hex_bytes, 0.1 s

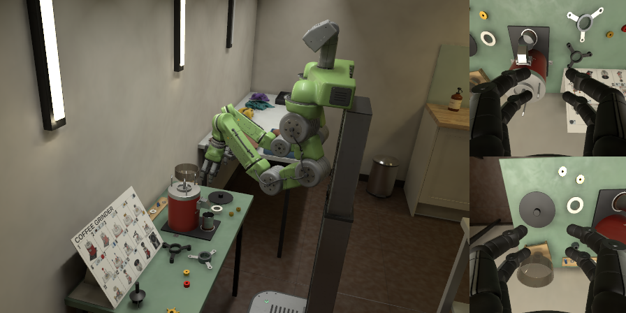R 1 830 1867, -4 100 1, -26 0 -97, 52, tips 19 -35 146, 18 34 146, -18 34 146, -18 -34 146. L -61 758 1522, -20 98 6, -26 0 -97, 46, tips 19 31 147, 18 -31 147, -18 -31 146, -18 31 146. Base. Camera 1811, 3 40 92, 100 -7 0

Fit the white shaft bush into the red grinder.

7F18038078008008009528008008008008008008008008008008008007F280380A800800800A1C8008008008008008008008008008008008009047FA800
